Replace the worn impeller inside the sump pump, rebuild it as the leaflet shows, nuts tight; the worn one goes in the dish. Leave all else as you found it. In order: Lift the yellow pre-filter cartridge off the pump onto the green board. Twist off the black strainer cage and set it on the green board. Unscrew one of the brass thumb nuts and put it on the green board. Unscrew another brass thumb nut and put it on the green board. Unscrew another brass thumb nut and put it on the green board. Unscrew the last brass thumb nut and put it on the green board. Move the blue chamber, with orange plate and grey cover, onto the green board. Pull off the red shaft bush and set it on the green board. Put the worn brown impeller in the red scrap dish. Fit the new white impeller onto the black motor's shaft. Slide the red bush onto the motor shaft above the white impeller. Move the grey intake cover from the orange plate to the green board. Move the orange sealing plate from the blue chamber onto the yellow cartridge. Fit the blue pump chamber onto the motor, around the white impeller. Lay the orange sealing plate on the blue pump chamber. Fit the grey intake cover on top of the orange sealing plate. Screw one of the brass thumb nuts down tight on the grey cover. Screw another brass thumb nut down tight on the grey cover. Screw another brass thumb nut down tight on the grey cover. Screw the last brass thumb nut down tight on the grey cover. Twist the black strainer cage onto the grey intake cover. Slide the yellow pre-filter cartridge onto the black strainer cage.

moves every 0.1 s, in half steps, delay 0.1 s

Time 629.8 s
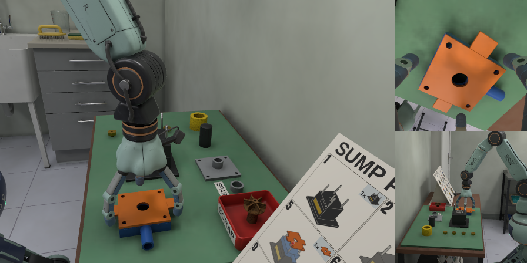C526 R479592360500600500526500403123t500431647i561535647m439535647e429460372

R500504500i497498500m504498500
Ri497498500
Rt500501500i497499500m504498500
Rt500502500i497499500m504498500
Rt500502500i497498500
Rt500503500i501501500m499500500
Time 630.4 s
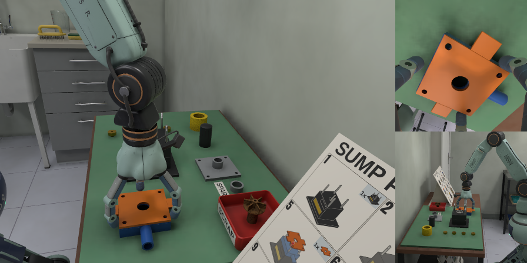C526 R479593360500600500526500403110t500437647i555532647m446531647e430460372

Rm499501500
Rt500503500
hold
Rt500499500i498499500m503499500
Rt500504500i491495501m509495501
Rt500502500i497498500m504498500
Ri501501500m499501500
